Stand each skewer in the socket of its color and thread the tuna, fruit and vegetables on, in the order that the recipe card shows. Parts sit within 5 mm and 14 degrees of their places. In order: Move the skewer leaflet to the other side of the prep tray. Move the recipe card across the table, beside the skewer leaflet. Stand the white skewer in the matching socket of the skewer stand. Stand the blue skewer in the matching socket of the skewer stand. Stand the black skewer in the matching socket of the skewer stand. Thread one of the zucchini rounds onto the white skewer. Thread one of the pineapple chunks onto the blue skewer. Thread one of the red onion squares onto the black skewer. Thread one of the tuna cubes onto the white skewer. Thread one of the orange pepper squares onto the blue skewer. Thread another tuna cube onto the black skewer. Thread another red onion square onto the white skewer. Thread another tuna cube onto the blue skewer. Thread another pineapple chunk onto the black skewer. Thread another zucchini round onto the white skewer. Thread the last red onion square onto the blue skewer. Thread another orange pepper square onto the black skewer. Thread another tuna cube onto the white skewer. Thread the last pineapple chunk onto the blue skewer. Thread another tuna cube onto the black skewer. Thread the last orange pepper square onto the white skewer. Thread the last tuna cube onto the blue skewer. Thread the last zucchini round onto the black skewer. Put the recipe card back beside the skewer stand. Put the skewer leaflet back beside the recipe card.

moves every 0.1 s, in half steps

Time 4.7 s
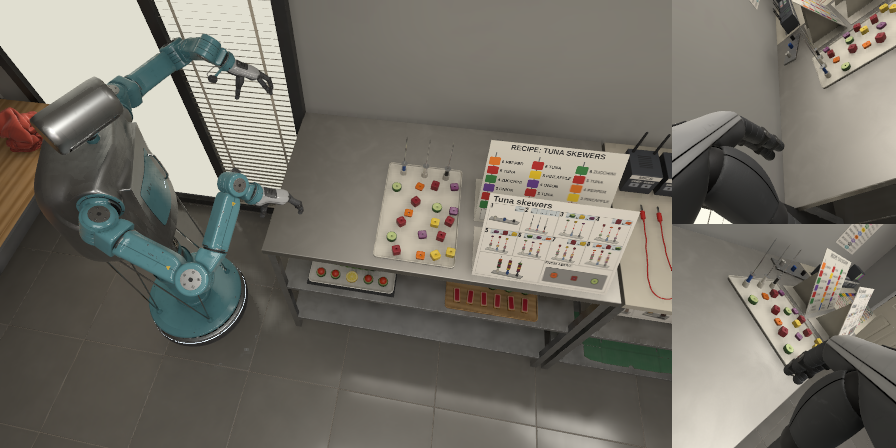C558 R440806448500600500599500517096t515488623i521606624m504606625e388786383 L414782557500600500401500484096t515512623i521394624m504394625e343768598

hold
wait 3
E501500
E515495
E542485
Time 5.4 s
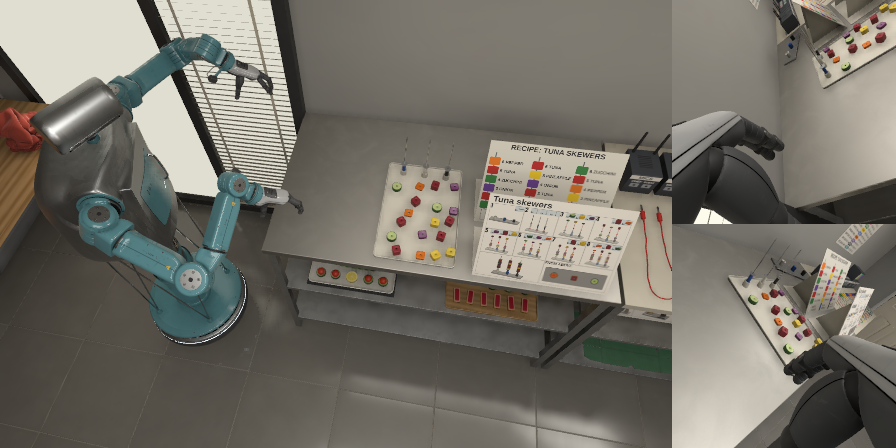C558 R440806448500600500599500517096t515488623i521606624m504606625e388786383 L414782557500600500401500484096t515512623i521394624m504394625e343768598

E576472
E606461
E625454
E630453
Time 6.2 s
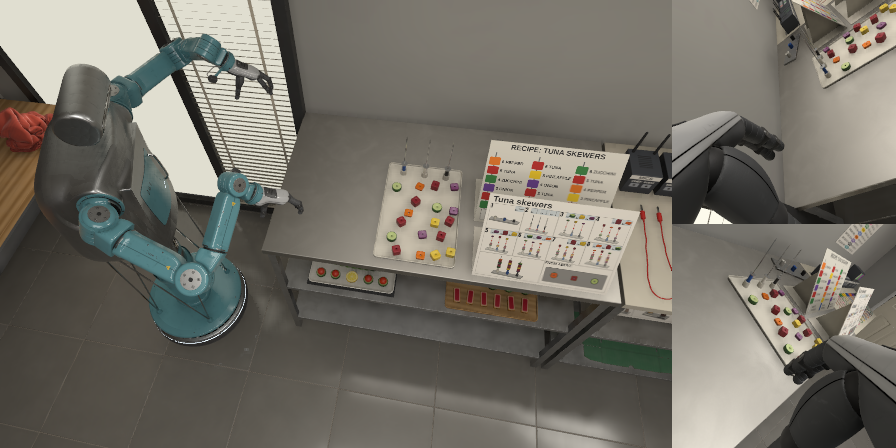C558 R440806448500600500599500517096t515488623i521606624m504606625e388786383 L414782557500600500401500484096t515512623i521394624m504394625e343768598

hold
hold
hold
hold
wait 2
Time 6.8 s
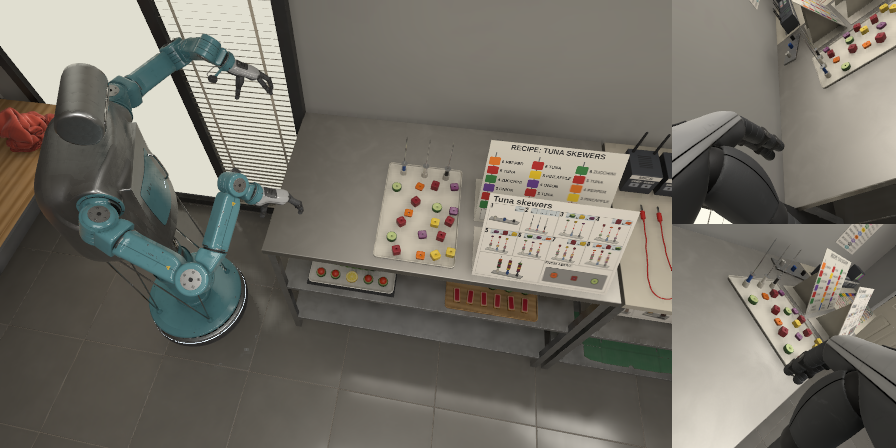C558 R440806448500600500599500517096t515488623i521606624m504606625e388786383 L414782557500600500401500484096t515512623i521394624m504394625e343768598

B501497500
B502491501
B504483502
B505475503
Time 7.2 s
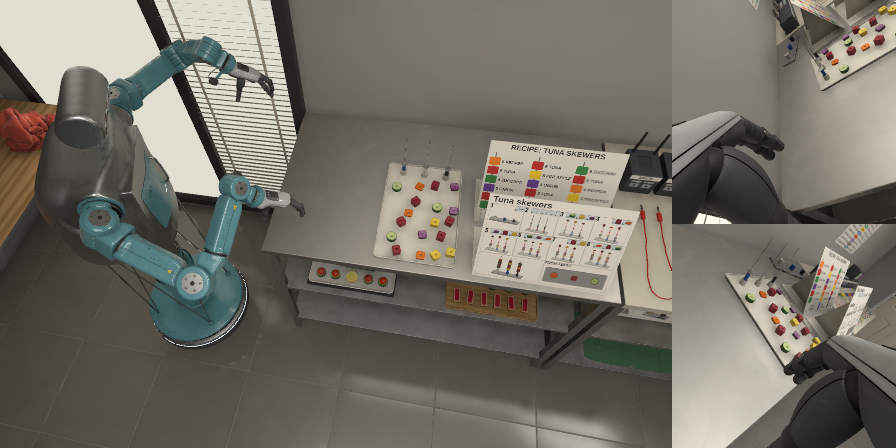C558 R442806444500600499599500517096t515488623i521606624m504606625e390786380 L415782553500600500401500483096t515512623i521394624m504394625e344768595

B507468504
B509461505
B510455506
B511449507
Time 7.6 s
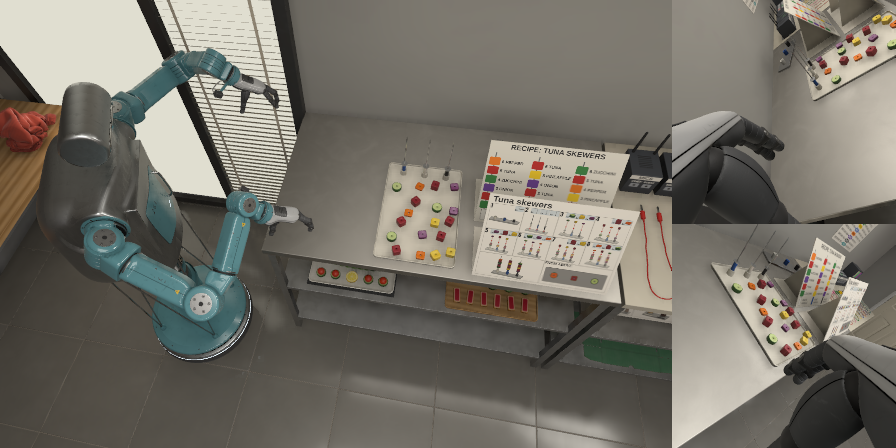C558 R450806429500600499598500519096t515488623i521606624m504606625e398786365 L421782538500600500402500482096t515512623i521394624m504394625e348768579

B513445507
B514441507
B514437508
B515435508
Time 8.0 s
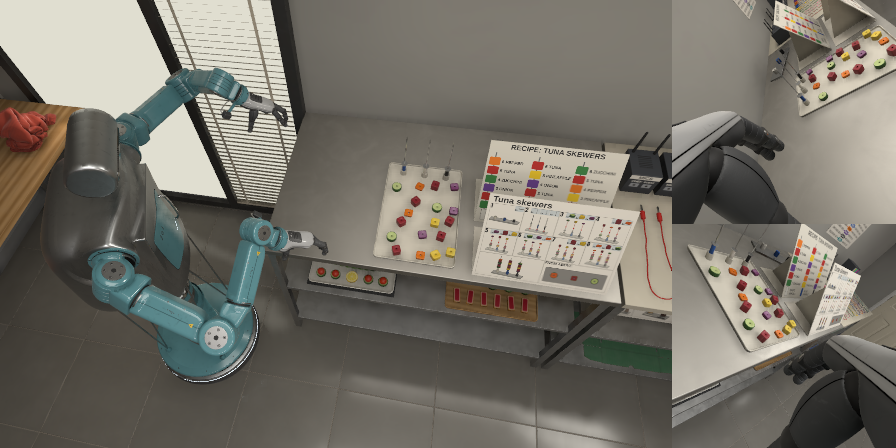C558 R460806410500600499598500521096t515488623i521606624m504606625e410786343 L429782518500600500402500480096t515512623i521394624m504394625e356768556

B516433508
B516432508
B515432509
B515434509
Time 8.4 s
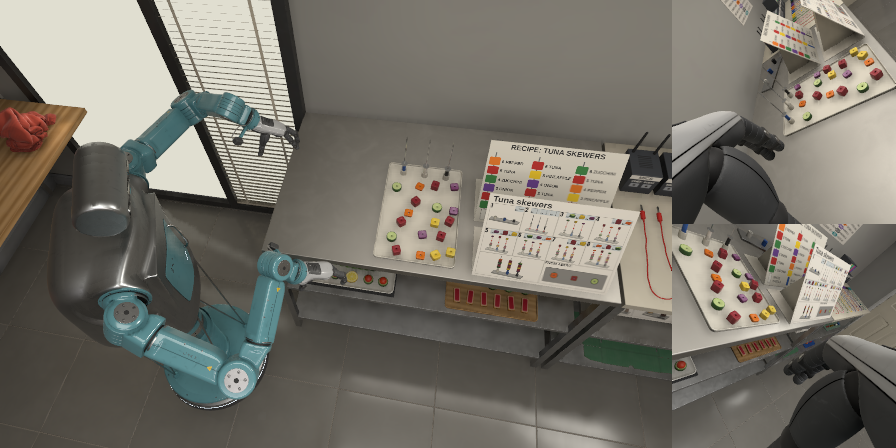C558 R475806383500600500597500523096t515488623i521606624m504606625e426786317 L441782490500600500403500477096t515512623i521394624m504394625e366768529

B515436508
B514438507
B513441507
B512445507
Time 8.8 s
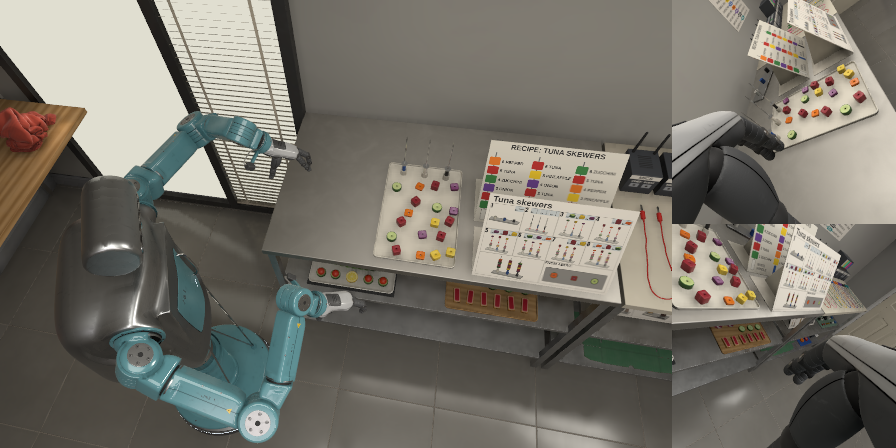C558 R488806361500600500597500526096t515488623i521606624m504606625e440786294 L451782467500600500403500474096t515512623i521394624m504394625e375768504

B511451507
B510457506
B509463504
B507469503
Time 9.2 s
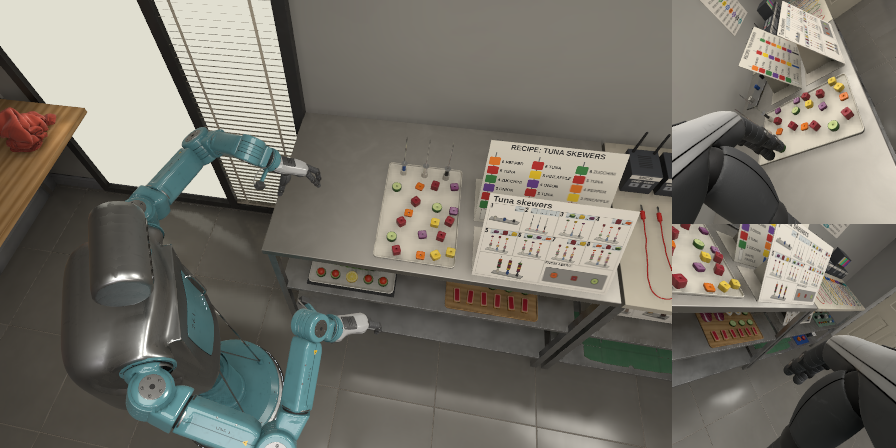C558 R497806346500600500596500527096t515488623i521606624m504606625e451786278 L459782452500600500404500473096t515512623i521394624m504394625e383768486

B505476503
B504484502
B502492501
B503497501
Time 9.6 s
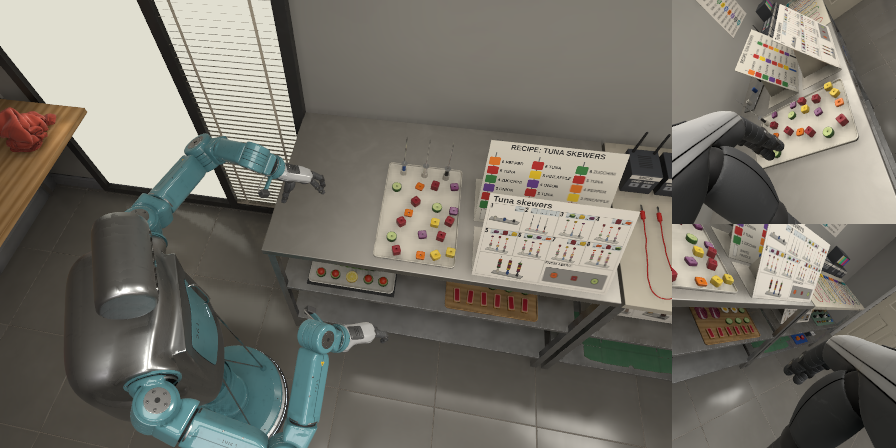C558 R500806342500600500596500528096t515488623i521606624m504606625e455786271 L461782447500600500404500472096t515512623i521394624m504394625e386768480

B510497502
B521494503
B532490504
B542487505
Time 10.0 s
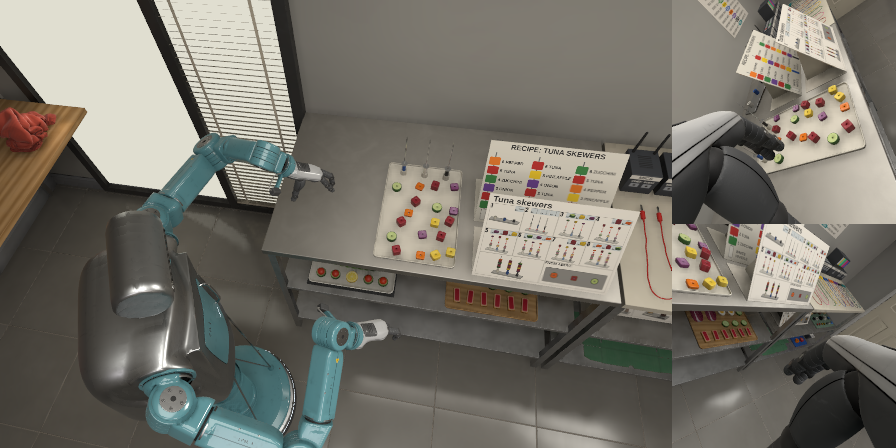C558 R511806343500600500596500529096t515488623i521606624m504606625e465786272 L471782448500600500404500471096t515512623i521394624m504394625e393768480

B549485507
B555484508
B559482508
B562482508
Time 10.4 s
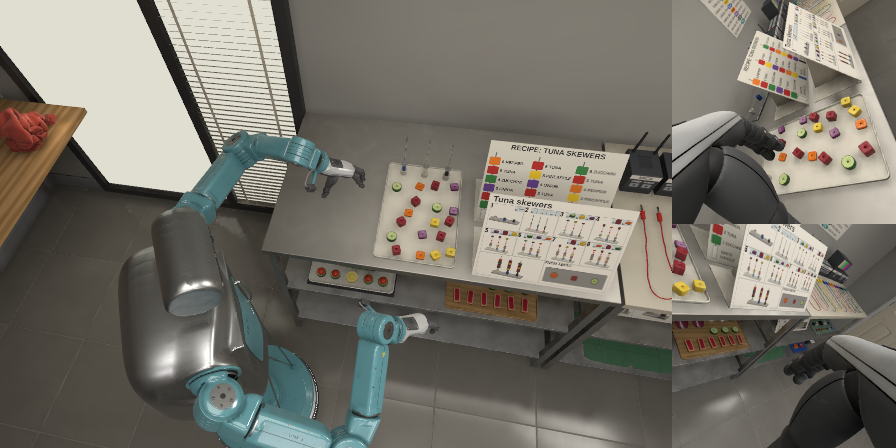C558 R533806346500600500595500531096t515488623i521606624m504606625e491786274 L491782451500600500405500469096t515512623i521394624m504394625e415768480

B562482508
B559482508
B555483507
B549486507
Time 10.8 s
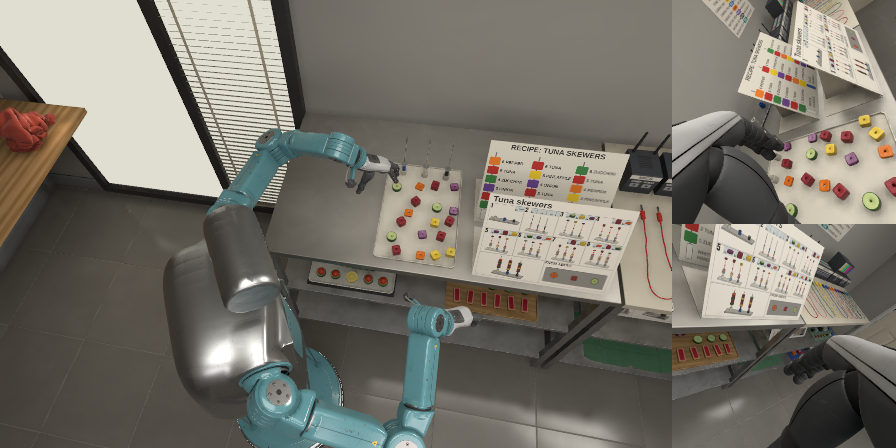C558 R561806350500600500594500533096t515488623i521606624m504606625e521786277 L517782454500600500406500467096t515512623i521394624m504394625e440768482

B542488506
B533490504
B522493503
B511497502
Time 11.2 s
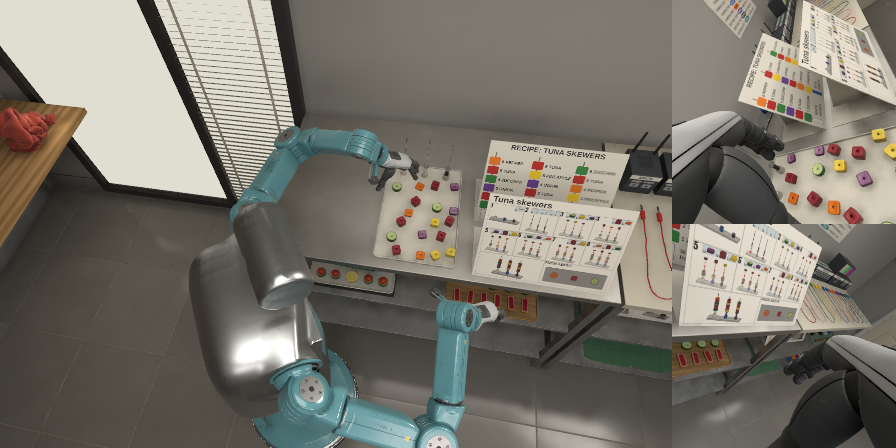C558 R578806353500600500594500534096t515488623i521606624m504606625e537786280 L532782456500600500406500466096t515512623i521394624m504394625e453768483

hold
hold
hold
hold
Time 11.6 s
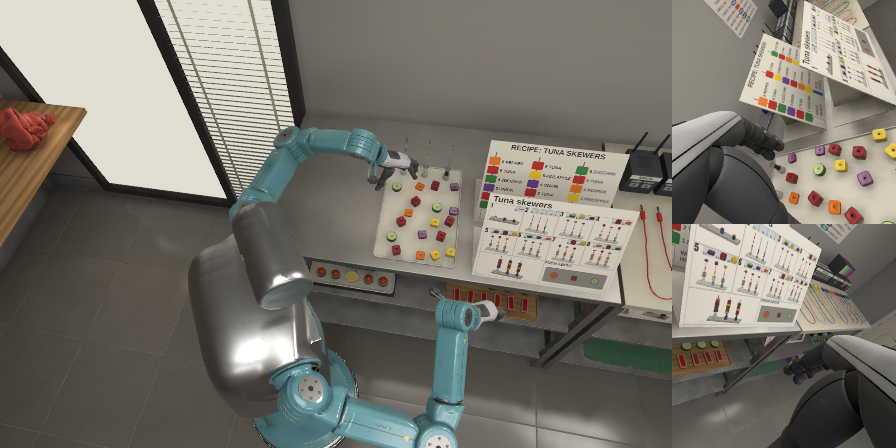C558 R577806354500600500594500534096t515488623i521606624m504606625e538786280 L531782456500600500406500466096t515512623i521394624m504394625e454768483

hold
hold
hold
hold
R506500485
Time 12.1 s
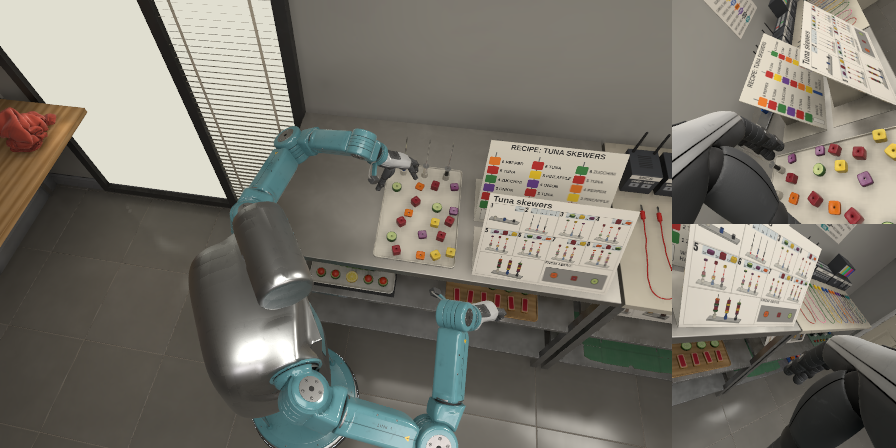C558 R578806353500600500594500535096t515488623i521606624m504606625e538786280 L531782456500600500406500466096t515512623i521394624m504394625e454768483

R511500468
R519500443
R525500428
R524500436
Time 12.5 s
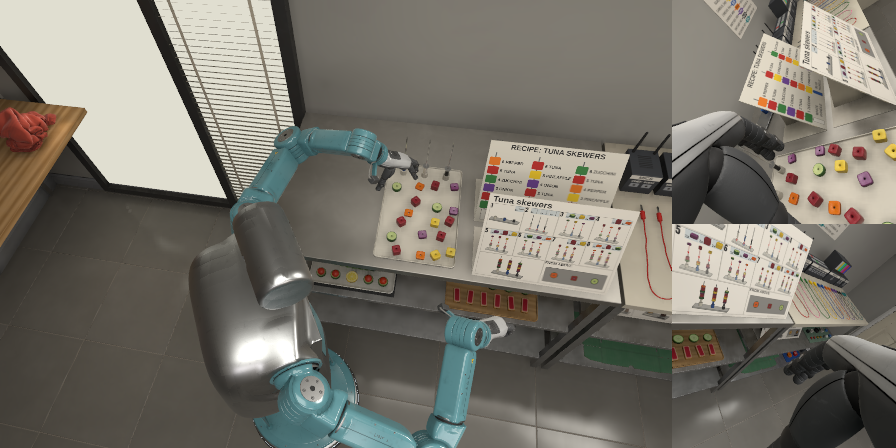C558 R581806343500600500594500535096t515488623i521606624m504606625e535786271 L531782456500600500406500466096t515512623i521394624m504394625e454768483

R516500455
R509500478
hold
hold
hold
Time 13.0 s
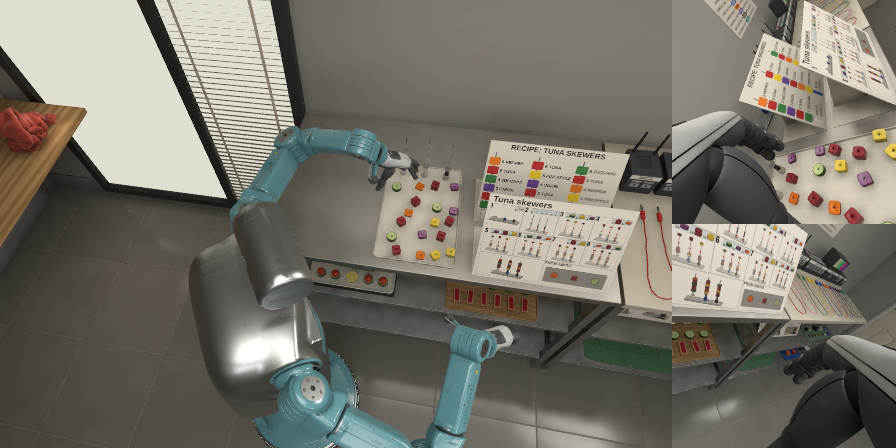C558 R584806337500600500594500535096t515488623i521606624m504606625e534785267 L531782456500600500406500466096t515512623i521394624m504394625e454768483

B503499500
B512497502
B525494504
B538492506
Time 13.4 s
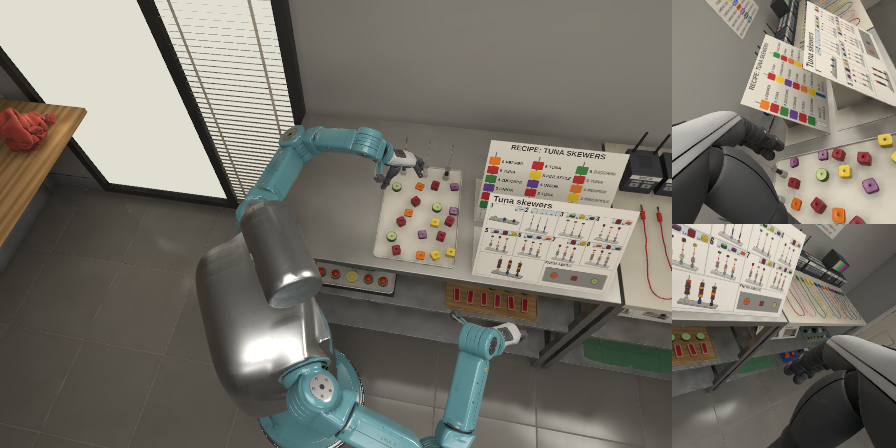C558 R591805339501600500594500535096t515488623i521606624m504606625e539785268 L537782458500600500406500465096t515512623i521394624m504394625e459768484

B548489507
B555487509
B558487509
B559487509
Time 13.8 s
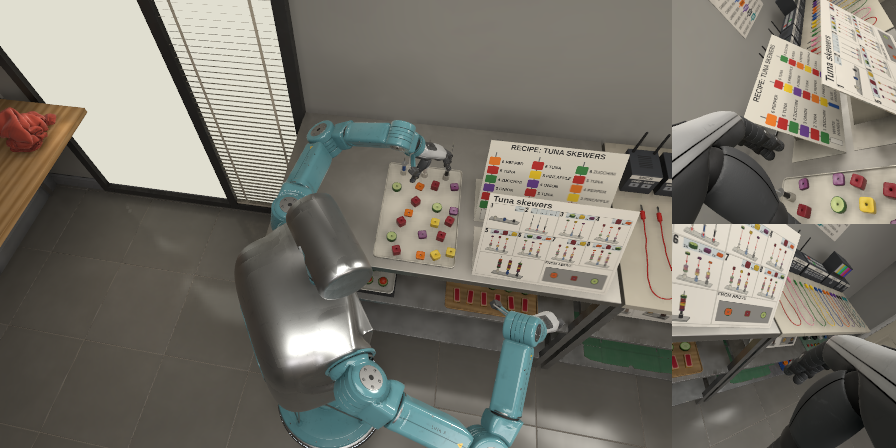C558 R616806347500600500593500538096t515488623i521606624m504606625e565785274 L560782464500600500407500462096t515512623i521394624m504394625e479768487

B556487509
B549489508
B540491506
B530493505
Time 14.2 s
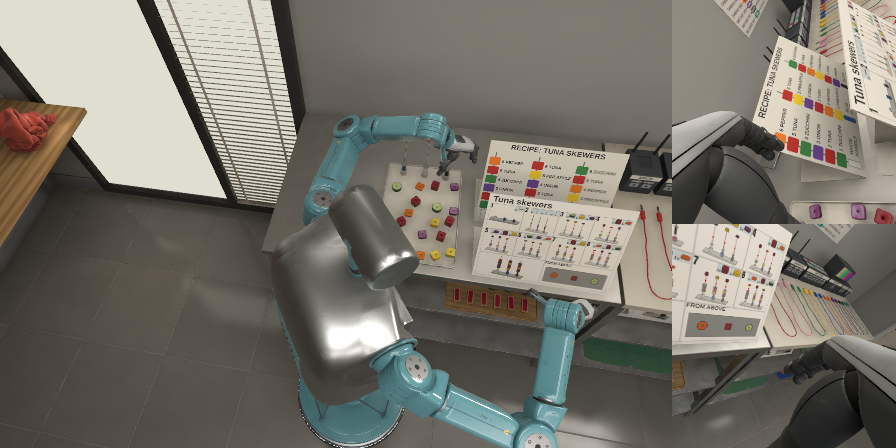C558 R638806354500600500592500540096t515488623i521606624m504606625e590785280 L579782469500600500408500460096t515512623i521394624m504394625e498768491

B517496503
hold
hold
hold
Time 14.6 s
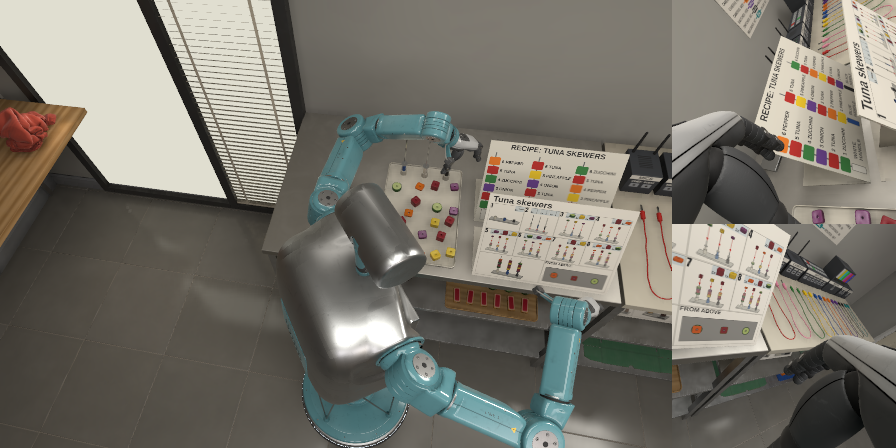C558 R640805354500600500592500540096t515488623i521606624m504606625e594785281 L580782470500600500408500460096t515512623i521394624m504394625e502768492

hold
hold
hold
R498498499
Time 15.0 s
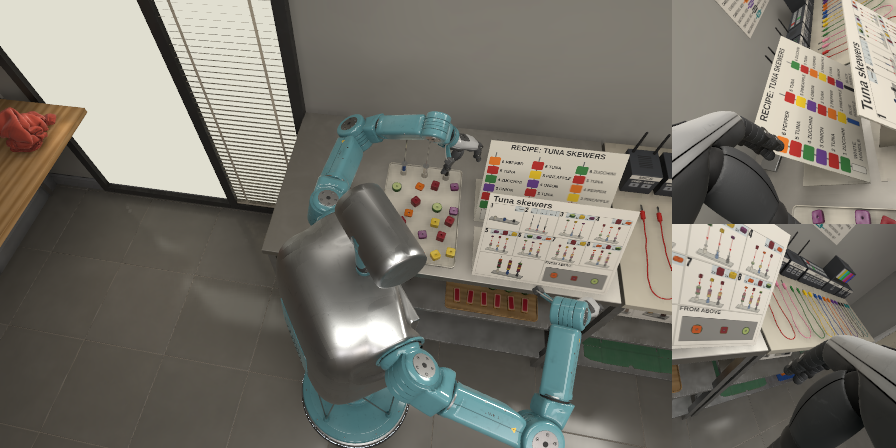C558 R640806355500600500592500540096t515488623i521606624m504606625e594785281 L581782470500600500408500460096t515512623i521394624m504394625e502768492

hold
hold
hold
L508500497496496498500t500499500i500501500m500502500
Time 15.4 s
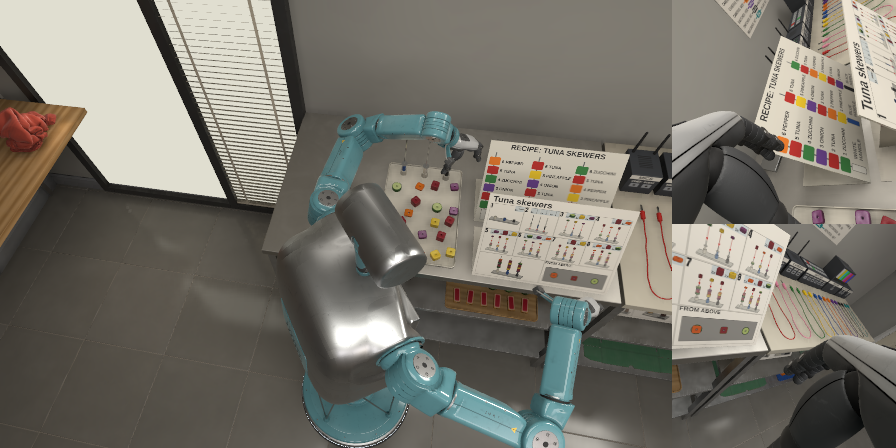C558 R640806354500600500592500540096t515488623i521606624m504606625e594785281 L581782470500600500408500460096t515512623i521394624m504394625e502768492

L521502492493490497500t500493501i500507501m500507500
L542504487487484496500t500488501i500512501m500512500
L557506483481476493500t500485501i500514501m500512500
L567506481479472492500t500487500i500512500m500512500
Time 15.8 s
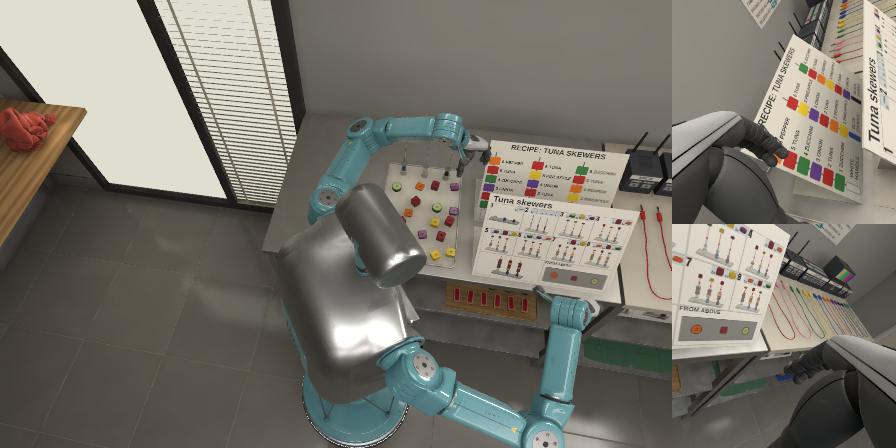C558 R640806354500600500592500540096t515488623i521606624m504606625e594785281 L590783467505599489415498448075t515498625i521409626m504407625e509770490

L568506477477470491500t500488500i500511500m500512500
L569506476477470489500t500487500i500511500m500512500
L571506476477470489500t500494500i500510500m500511500
L570506478477470491500t500496500i500505500m500505500
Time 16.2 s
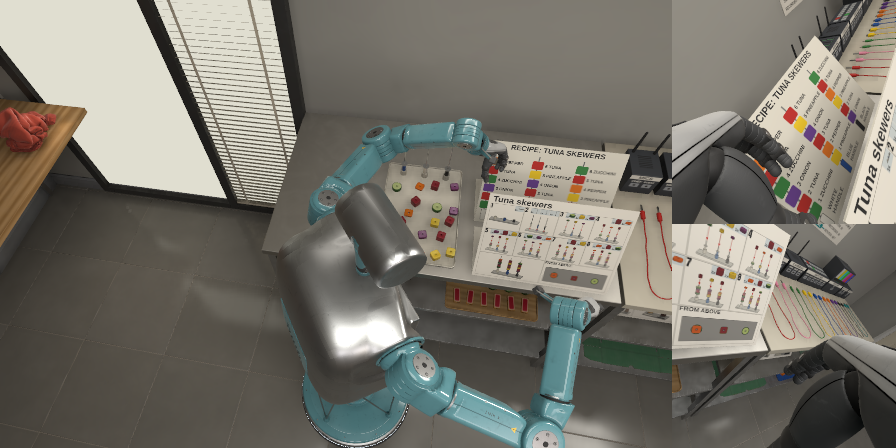C558 R640806354500600500592500540096t515488623i521606624m504606625e594785281 L606784461515595474428493431050t515486624i521422626m504421625e520772483

L571506476477470491500t500497500i500503500m500504500
L569508476478470490500
L569508476478470490500t500496500i500505500m500502500
L568508477477468489500t500499500i500501500
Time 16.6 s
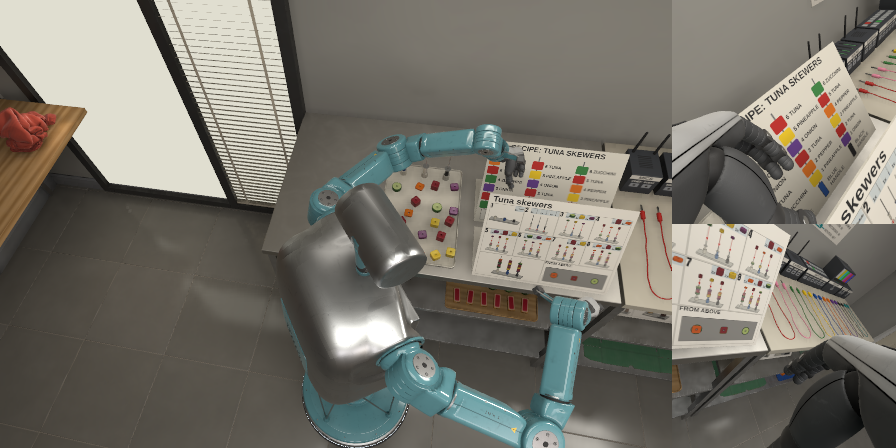C558 R640806354500600500592500540096t515488623i521606624m504606625e594785281 L619785457526590465442485420044t515483624i521424626m504423625e531773475

L569506476477468489500i500499500
L569508476478470490500
L569506476477470491500e541492451
L569506476476470491500e539488450
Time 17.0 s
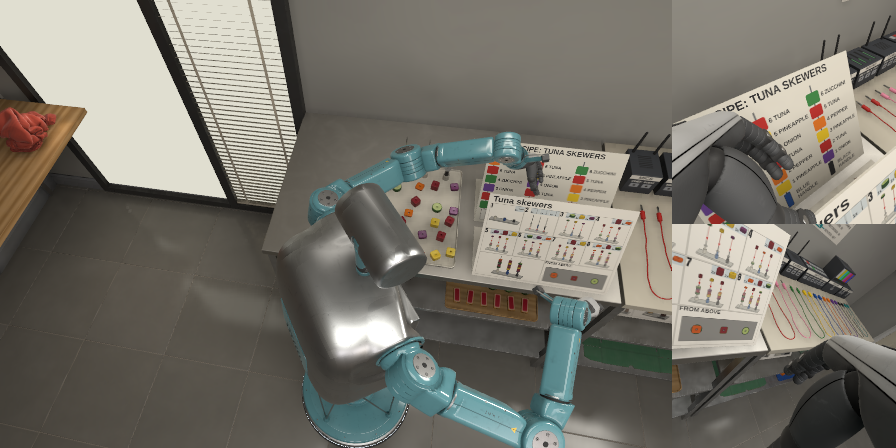C558 R640806354500600500592500540096t515488623i521606624m504606625e594785281 L634787451540581457459474412044t515483624i521424626m504424625e540773465

L568506475478470490500
L566508474478470490500
L562506477480472490500
L548504483486478493500
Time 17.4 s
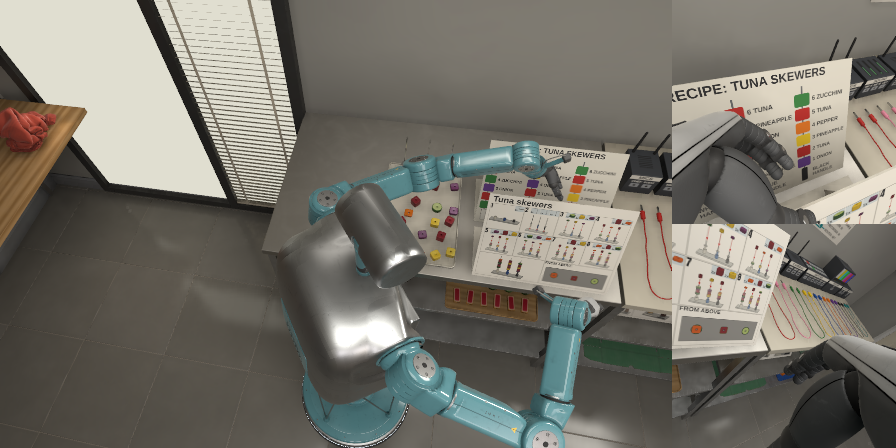C558 R640806354500600500592500540096t515488623i521606624m504606625e594785281 L650788445555570455478460411044t515483624i521424626m504424625e548769453

L531502491492486494500
L515500496495494496500
hold
hold
hold
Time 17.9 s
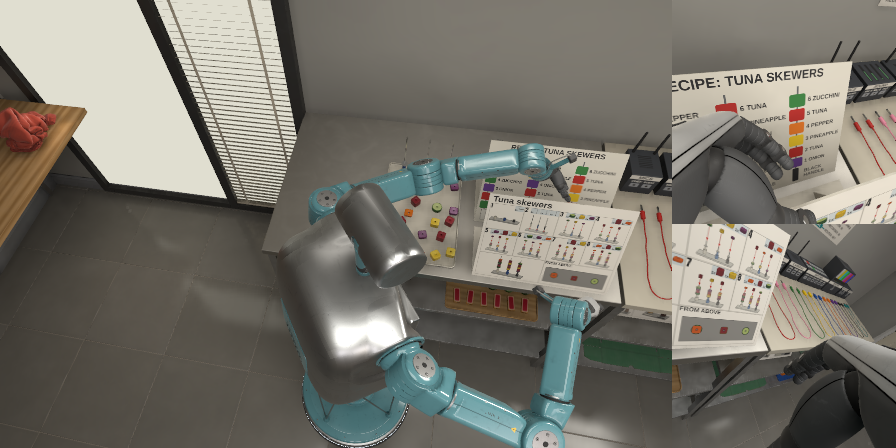C558 R640806355500600500592500540096t515488623i521606624m504606625e594785281 L653788444559567455481458411044t515483624i521424626m504424625e550768448

hold
L498518490500498500500
L494536480
L494544475
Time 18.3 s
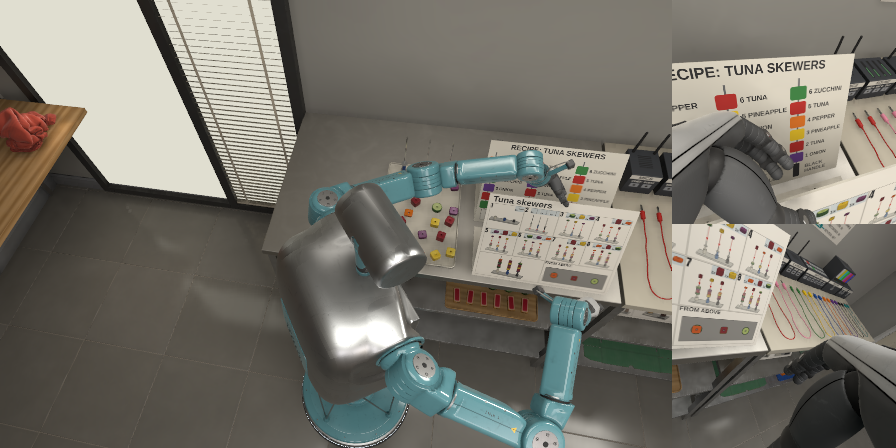C558 R640806354500600500592500540096t515488623i521606624m504606625e594785281 L652793442559567456481458411044t515483624i521424626m504424625e550771449

L495542478
L496534480
L496524485
L499512493
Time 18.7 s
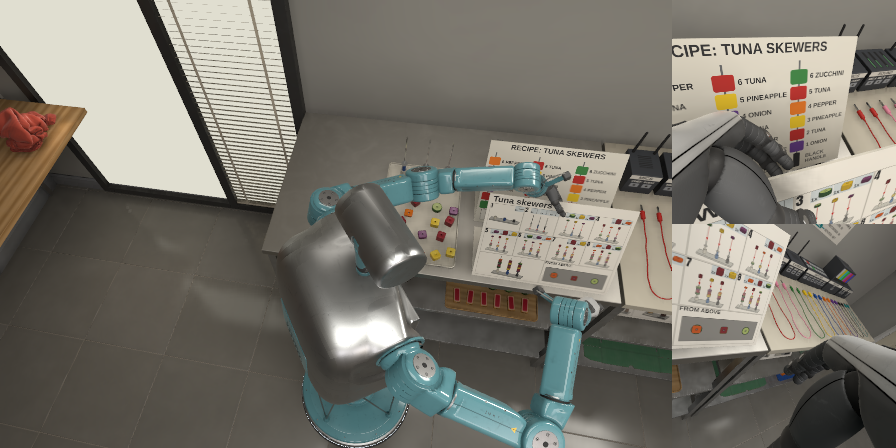C558 R640806354500600500592500540096t515488623i521606624m504606625e594785281 L652799438559567456481458411044t515483624i521424626m504424625e549776448

hold
L500502500
Lt500497500i500504500m500503500
Lt500495500i500506500m500505500
Li500506500m500505500
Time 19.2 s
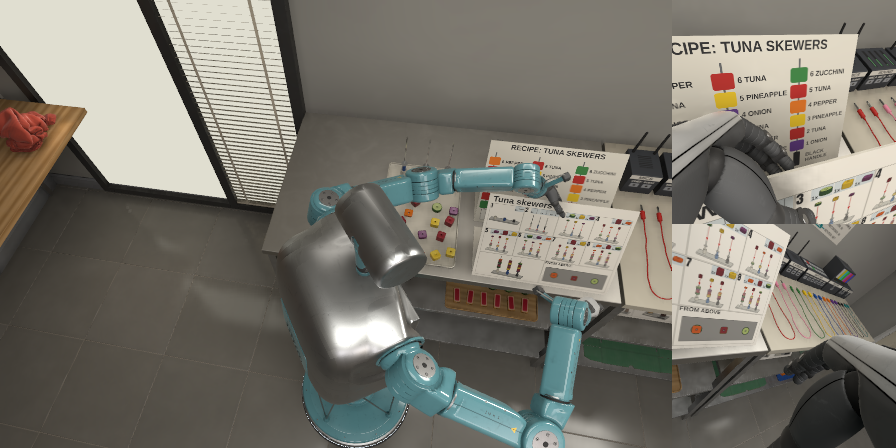C558 R640806354500600500592500540096t515488623i521606624m504606625e594785281 L652799438559567456481458411041t515482625i521426626m504425625e549777448

Lt500495500i500506500m500505500
Lt500496500i500506500m500505500
Lt500496500i500506500m500505500
Lt500495500i500506500m500505500
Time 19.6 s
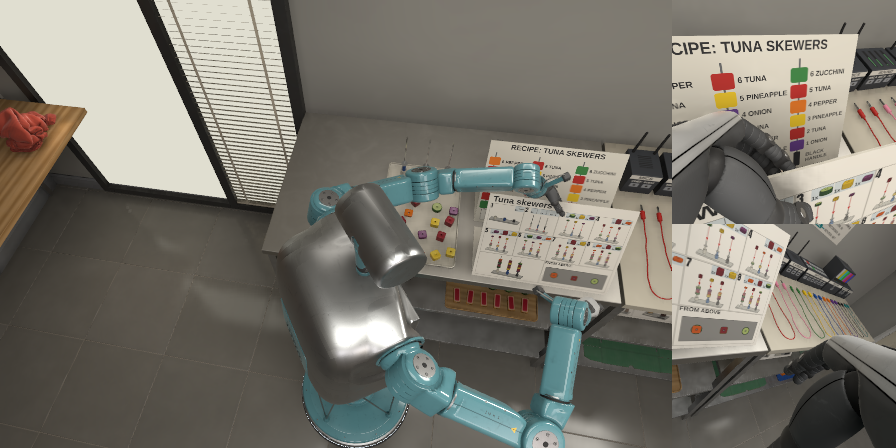C558 R640806354500600500592500540096t515488623i521606624m504606625e594785281 L652799438559567456481458411027t516476625i521434626m504433625e549777448

Lt499495500i500506500m500505500
Lt499495500i500506500m500505500
Lt500495500i500506500m500505500
Lt500495500i500507500m500505500
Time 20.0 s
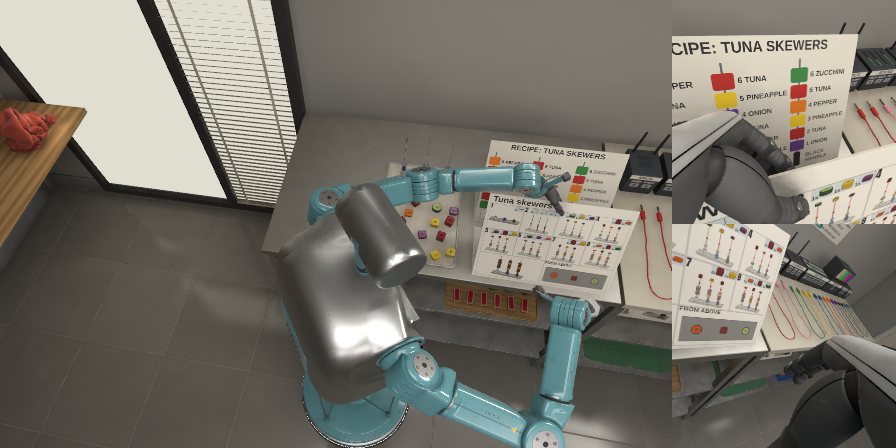C558 R640806354500600500592500540096t515488623i521606624m504606625e594785281 L652799438559567456481458411015t515470625i521442626m504439625e549777448

Lt500495500i500507500m500505500
Lt500495500i500506500m500505500
Lt500495500i500504499m500505500
Lt500494500m500505500
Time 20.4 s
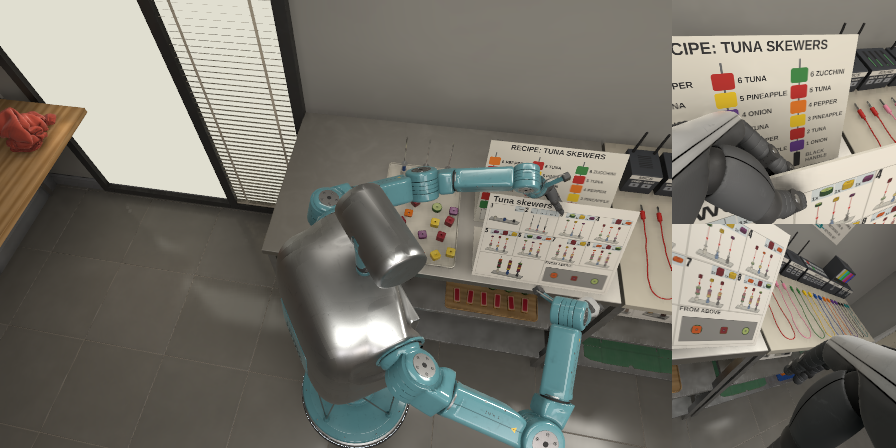C558 R640806355500600500592500540096t515488623i521606624m504606625e594785281 L652799438559567456481458411003t515464625i521448626m504445626e549777448

Lt500498500i500504499m500501500
Lt502484494i499511496m500503498
Lt503471486i498520491m500507495
Lt505462479i497527486m500511494
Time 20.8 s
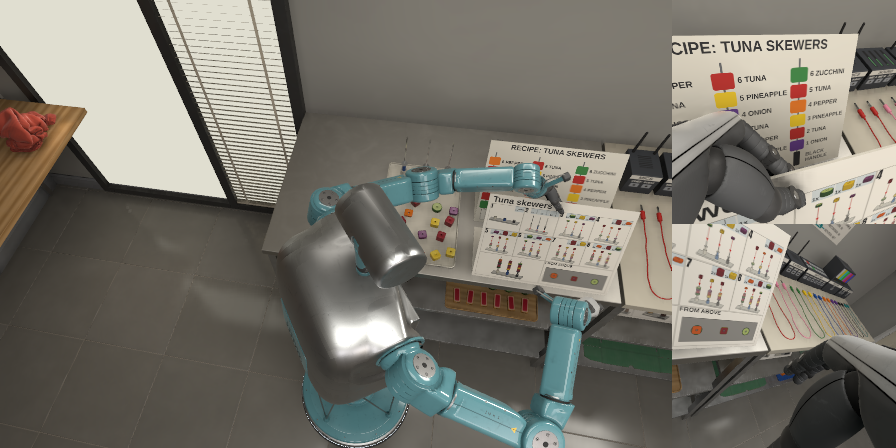C558 R640806354500600500592500540096t515488623i521606624m504606625e594785281 L652799438559567455481458411000t515462625i521450626m504448624e549777448

Lt505464480i497527485m501509495
Li497528485e501488507
Lt505464480e499476515
Lm500509495e498470519
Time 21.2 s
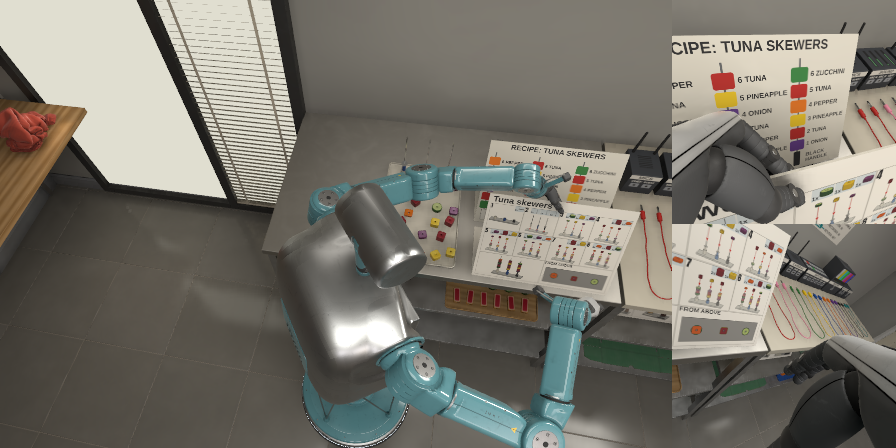C558 R640806354500600500592500540096t515488623i521606624m504606625e594785281 L652799438559567456482458411000t516461624i521450626m506450624e549774450

L500498500500500500500e497468516
Le498468514
Le498466513
Le497464512
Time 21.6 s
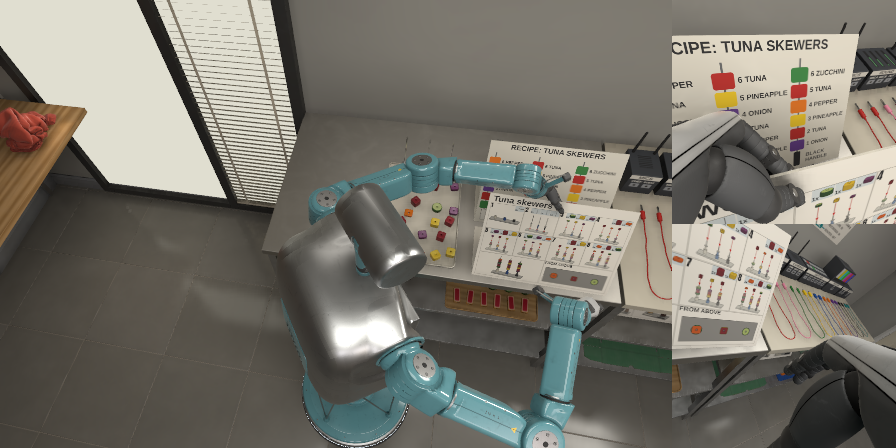C558 R640806354500600500592500540096t515488623i521606624m504606625e594785281 L652799438559567456482458411000t516461624i521450626m506450624e548768453

hold
Le498484504
L499500502
hold
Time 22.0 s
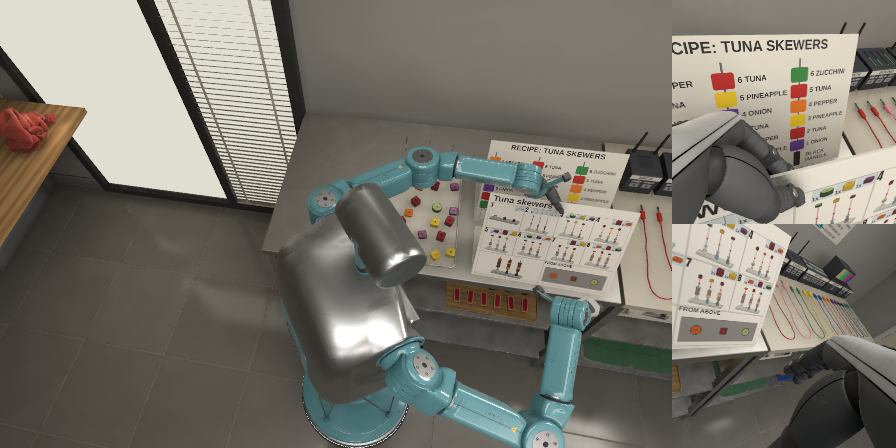C558 R640806354500600500592500540096t515488623i521606624m504606625e594785281 L652799438559567456482458411000t516461624i521450626m506450624e548764454

hold
hold
L499496493
L496492485
L495486473
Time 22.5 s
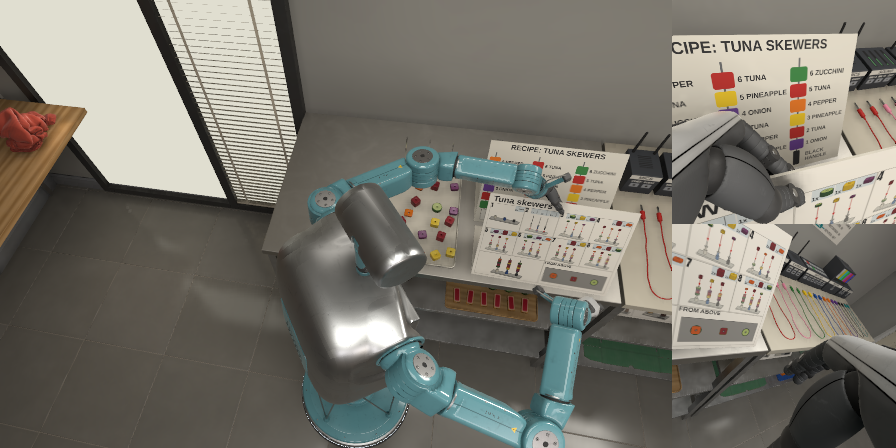C558 R640806355500600500592500540096t515488623i521606624m504606625e594785281 L651799437559567456482458411000t516461624i521450626m506450624e548764454

L492482465
L492472465
L491462472
L485448484500502500500
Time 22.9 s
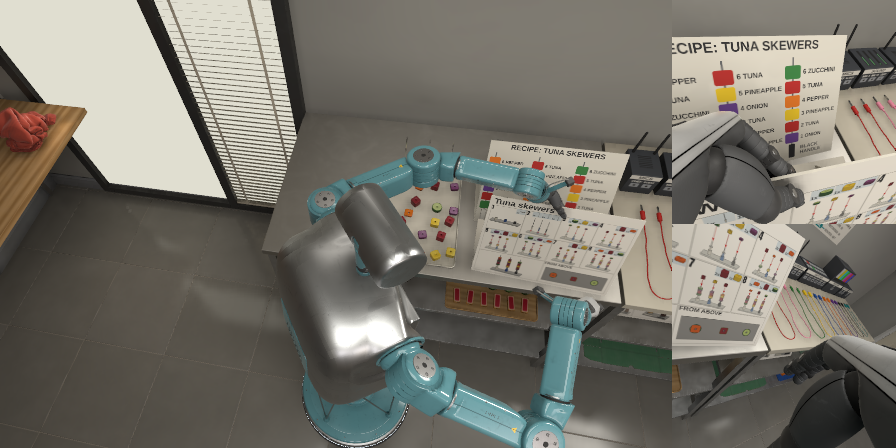C558 R640806354500600500592500540096t515488623i521606624m504606625e594785281 L650793430559568456482458411000t515461624i521451625m506448624e548761452

L472438498500506500500
L446432510500512500500t507464480i497525486m499511494
L424432515498516499500e450470576
L410432517497520501500
